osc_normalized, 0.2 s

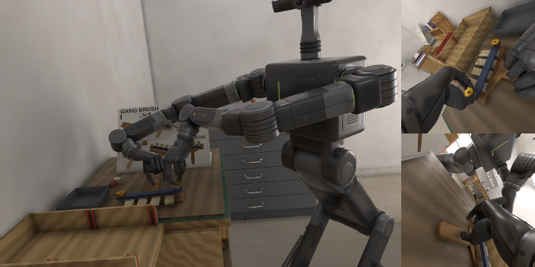R 465 -313 45, 1 47 -88, -72 62 32, 17, tips 14 25 124, 15 71 125, 6 43 74, -10 40 66, -22 39 60. L 448 -187 82, 0 1 -100, -92 -39 0, 17, tips 15 -30 124, 23 -61 125, 6 -64 126, -10 -43 56, -22 -42 51. Base. Camera 822 660 473, -48 -84 -25, -85 52 -10

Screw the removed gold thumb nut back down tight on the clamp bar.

[0.000, 0.000, 0.000, 0.000, 0.000, 0.000, 0.48, 0.000, 0.000, 0.000, 0.000, 0.000, 0.000, 0.000, 0.000, 0.000, 0.000, 0.000, 0.000, 0.000, 0.000, 0.000, 0.002, 0.001, -0.053, 0.000, 0.000, 0.000, 0.96, 0.000, 0.000, 0.000, 0.000, 0.000, 0.000, 0.000, 0.000, 0.000, 0.000, 0.000, 0.000, 0.000, 0.000, 0.000, 0.000, 0.000, 0.000]
